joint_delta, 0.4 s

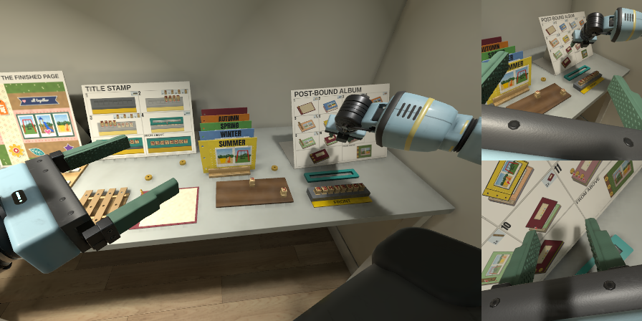R joints 114 76 -95 91 -133 71 80, 554 -635 945, 39 -56 -73, -82 -57 1, 51. L joints 65 15 -25 137 -122 67 1, 419 -11 1161, 38 -92 -7, -92 -37 -9, 110. Torso joints 412. Base. Camera 187 -39 1328, 68 -35 -64, -46 -89 0

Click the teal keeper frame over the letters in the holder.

R501443461475482619685500 L503499500500500501501500 T499 B500500500
